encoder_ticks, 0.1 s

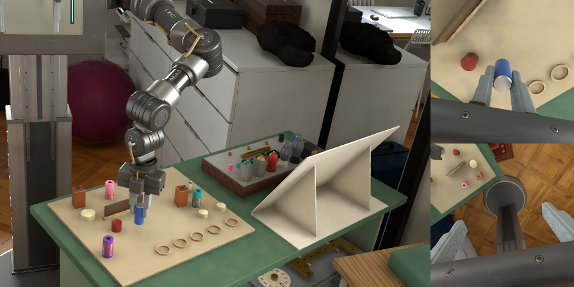R joints 130 11 -86 112 -84 41 -165, 383 -53 509, 0 0 -100, 0 -100 0, 110. L joints 81 21 -109 79 -66 -4 114, 553 196 79, 0 0 -100, 57 82 0, 23. Torso joints 894. Base. Camera 1734 -133 925, -82 36 -46, 34 93 12
3529,2170,1070,3326,1094,2512,175,110,2967,2284,803,2947,1292,1998,3347,23,894,0,0,2048

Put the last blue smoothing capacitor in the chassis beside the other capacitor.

3529,2170,1070,3326,1094,2511,174,110,2979,2288,811,2961,1277,2003,3356,1,894,0,0,2048
